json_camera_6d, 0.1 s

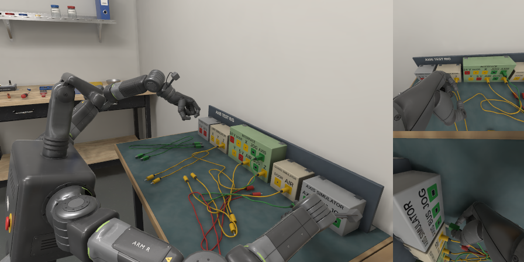R 311 240 787, 12 -25 96, 4 97 25, 3, tips 18 34 125, 16 58 126, 7 45 62, -10 43 56, -22 42 51. L -14 -47 1055, 36 93 -2, -68 25 -69, 13, tips 17 -27 106, 17 -67 108, 6 -44 74, -10 -40 66, -21 -39 59. Base. Camera 531, 2 -94 -35
{"right": {"position": [0.311, 0.240, 0.787], "rotation": [0.992, -0.003, -0.127, 0.035, 0.967, 0.252], "gripper": 0.003, "thumb": [0.018, 0.034, 0.125], "index": [0.016, 0.058, 0.126], "middle": [0.007, 0.045, 0.062], "ring": [-0.010, 0.043, 0.056], "little": [-0.022, 0.042, 0.051]}, "left": {"position": [-0.014, -0.047, 1.055], "rotation": [0.642, -0.266, -0.720, -0.675, 0.249, -0.694], "gripper": 0.013, "thumb": [0.017, -0.027, 0.106], "index": [0.017, -0.067, 0.108], "middle": [0.006, -0.044, 0.074], "ring": [-0.010, -0.040, 0.066], "little": [-0.021, -0.039, 0.059]}, "base": [0.000, 0.000, 0.000]}

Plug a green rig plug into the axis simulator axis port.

{"right": {"position": [0.311, 0.240, 0.787], "rotation": [0.992, -0.003, -0.127, 0.035, 0.967, 0.252], "gripper": 0.000, "thumb": [0.018, 0.049, 0.120], "index": [0.018, 0.044, 0.121], "middle": [0.007, 0.045, 0.062], "ring": [-0.011, 0.043, 0.056], "little": [-0.022, 0.042, 0.051]}, "left": {"position": [-0.014, -0.047, 1.055], "rotation": [0.642, -0.266, -0.719, -0.675, 0.249, -0.694], "gripper": 0.013, "thumb": [0.017, -0.026, 0.106], "index": [0.017, -0.067, 0.108], "middle": [0.006, -0.044, 0.074], "ring": [-0.010, -0.040, 0.066], "little": [-0.022, -0.039, 0.059]}, "base": [0.000, 0.000, 0.000]}
